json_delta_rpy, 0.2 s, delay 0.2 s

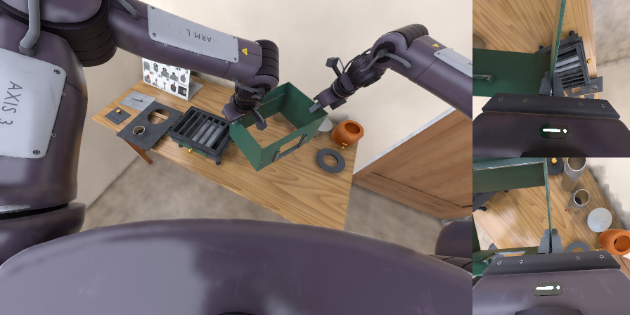R 617 -286 310, 31 21 -93, 56 -83 0, 3. L 540 21 309, 31 21 -93, -56 83 0, 3. Base. Camera 126 -3 755, 50 3 -87, 4 -100 0

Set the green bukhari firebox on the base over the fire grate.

{"right": {"position": {"x": -5.5, "y": 42.4, "z": 0.4}, "rotation": {"roll": 0.1, "pitch": -0.4, "yaw": -1.8}, "grip": 0.00}, "left": {"position": {"x": 5.4, "y": 44.2, "z": 0.1}, "rotation": {"roll": 0.1, "pitch": 0.0, "yaw": -1.8}, "grip": 0.00}}
